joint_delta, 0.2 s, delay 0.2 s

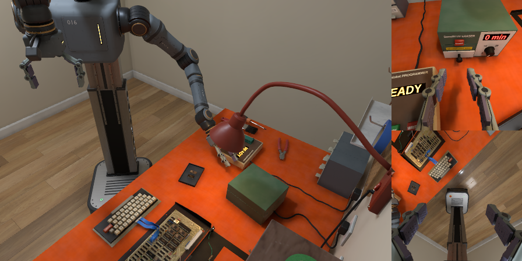R joints 106 -22 11 7 -116 25, 606 22 1327, 0 0 -100, 0 -100 0, 106. L joints -22 47 84 -8 -29 -106, 447 591 835, 63 47 -62, 60 -80 0, 40. Torso joints 814. Camera 1295 289 1704, -77 12 -62, 13 99 4

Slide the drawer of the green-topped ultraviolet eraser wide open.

R500500500500500500501 L635429350544557351500
